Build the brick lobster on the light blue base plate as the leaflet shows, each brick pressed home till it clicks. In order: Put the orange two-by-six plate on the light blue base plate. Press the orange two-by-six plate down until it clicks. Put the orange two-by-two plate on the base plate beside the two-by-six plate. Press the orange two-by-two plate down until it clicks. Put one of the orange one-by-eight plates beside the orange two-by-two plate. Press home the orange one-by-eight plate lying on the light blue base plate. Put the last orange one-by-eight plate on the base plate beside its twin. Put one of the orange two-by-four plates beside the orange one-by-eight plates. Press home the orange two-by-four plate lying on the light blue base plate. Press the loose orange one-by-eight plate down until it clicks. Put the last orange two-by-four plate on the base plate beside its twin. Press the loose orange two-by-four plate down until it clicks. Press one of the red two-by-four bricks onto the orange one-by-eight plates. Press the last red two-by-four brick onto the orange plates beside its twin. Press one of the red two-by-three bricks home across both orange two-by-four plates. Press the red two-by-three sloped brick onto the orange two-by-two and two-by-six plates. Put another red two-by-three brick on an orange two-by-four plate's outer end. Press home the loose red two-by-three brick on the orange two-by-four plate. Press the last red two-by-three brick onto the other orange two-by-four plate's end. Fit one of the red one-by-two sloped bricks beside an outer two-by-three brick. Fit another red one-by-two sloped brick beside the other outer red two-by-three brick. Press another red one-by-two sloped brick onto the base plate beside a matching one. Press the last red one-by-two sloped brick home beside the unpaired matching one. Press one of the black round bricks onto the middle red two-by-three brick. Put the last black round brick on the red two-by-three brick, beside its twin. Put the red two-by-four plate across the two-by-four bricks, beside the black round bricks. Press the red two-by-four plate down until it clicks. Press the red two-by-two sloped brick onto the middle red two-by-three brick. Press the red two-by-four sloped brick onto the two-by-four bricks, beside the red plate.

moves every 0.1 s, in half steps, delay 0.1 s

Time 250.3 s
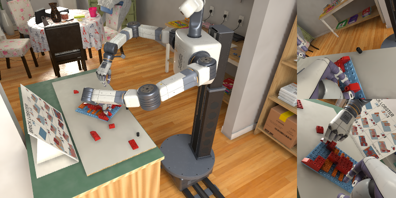C535 R427689557500600500456500410013t515527624i515567626m506544574r490541566l478539560e467635655 L434707507503600506464507407002t516465624i517440625m506455562r490457556l478458551e495647458

L497506503
L496504501
L498504501
L500506500
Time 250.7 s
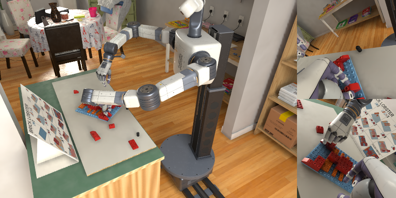C535 R427689557500600500456500410013t515527624i515567626m506544574r490541566l478539560e467635655 L433709507503600506464507407002t516465624i517440625m506455562r490457556l478458551e495648459

hold
L500502500
L500502500
hold
